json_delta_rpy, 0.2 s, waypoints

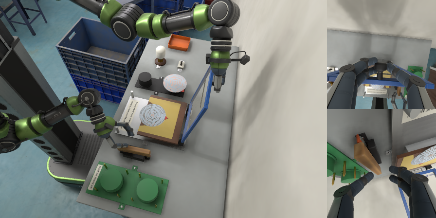R 438 -180 919, 72 -7 -69, 25 96 16, 34, tips 0 -26 146, 12 25 146, -12 25 147. L 768 -61 1192, 20 -3 -98, -14 -99 0, 17, tips 0 18 145, 12 -17 146, -12 -15 146. Base. Camera 611 -550 1761, -3 54 -84, 99 10 3

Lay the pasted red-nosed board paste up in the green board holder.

{"right": {"position": {"x": -1.2, "y": 25.9, "z": 8.7}, "rotation": {"roll": 9.8, "pitch": -3.3, "yaw": -7.3}, "thumb": {"thumb_x": 0.0, "thumb_y": 0.3, "thumb_z": 0.0}, "index": {"index_x": 0.0, "index_y": -0.1, "index_z": 0.0}, "middle": {"middle_x": 0.0, "middle_y": -0.3, "middle_z": 0.0}}, "left": {"position": {"x": 0.2, "y": 0.1, "z": 1.4}, "rotation": {"roll": 0.0, "pitch": -0.2, "yaw": -0.1}, "grip": 0.02, "thumb": {"thumb_x": 0.0, "thumb_y": -13.8, "thumb_z": -5.0}, "index": {"index_x": 0.0, "index_y": 14.0, "index_z": -6.0}, "middle": {"middle_x": 0.0, "middle_y": 10.0, "middle_z": -3.1}}, "base": {"forward": -0.1, "left": 0.0, "turn_left": 0.0}}
